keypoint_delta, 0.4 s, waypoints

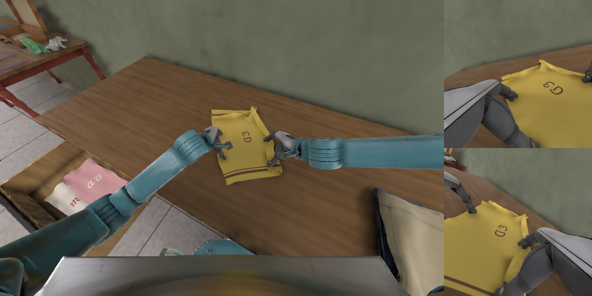R 179 474 315, -31 95 7, 5 -5 100, 96, tips 18 -7 123, 21 104 125, 4 107 125. L -1 473 346, 40 91 11, 15 6 -99, 96, tips 16 9 123, 21 -104 125, 4 -106 125. Base. Head 0 55. Camera 1289, 0 82 57, 100 0 0

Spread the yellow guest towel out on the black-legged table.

R531502506509500494493500494t496501500i500502500m499499500 L500504501500501498500502498t498498501i500498500m499503501 B500500500
